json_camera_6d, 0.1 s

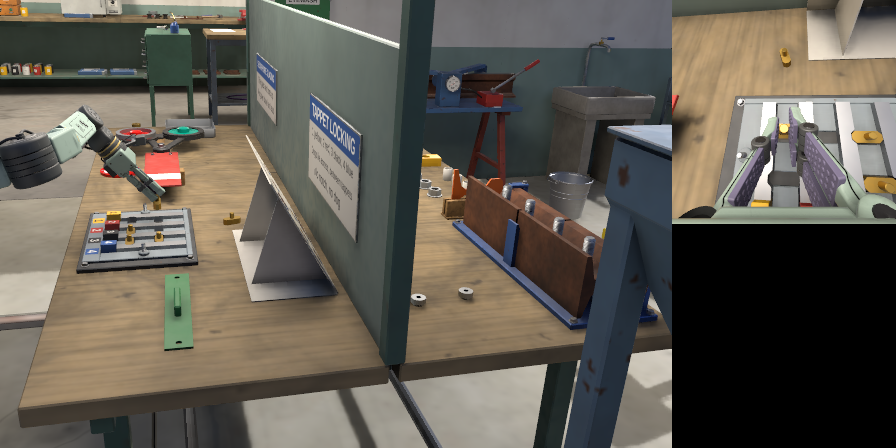R -482 -88 1759, 57 65 50, 27 43 -86, 11. Base. Camera 675, 3 -93 -36
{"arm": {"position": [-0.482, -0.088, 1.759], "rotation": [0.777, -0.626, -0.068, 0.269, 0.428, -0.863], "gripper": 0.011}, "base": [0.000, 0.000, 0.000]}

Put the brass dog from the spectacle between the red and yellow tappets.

{"arm": {"position": [-0.481, -0.068, 1.763], "rotation": [0.776, -0.624, -0.089, 0.251, 0.436, -0.864], "gripper": 0.000}, "base": [0.000, 0.000, 0.000]}
